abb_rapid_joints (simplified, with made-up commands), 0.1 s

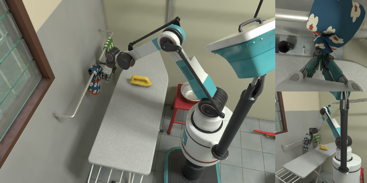R joints 28 41 133 6 73 -13, 691 -315 986, 31 -4 -95, -27 -96 -4, 3. Torso joints 172. Camera 346 804 2213, 7 -64 -77, -100 -8 -3
MoveAbsJ [27.6,41.4,133.4,6.4,72.7,-12.7], v10, fine, tool0;
g_MoveTo 2.5;
Set_torso [172.3];

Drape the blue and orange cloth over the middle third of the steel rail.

g_MoveTo 5.2;
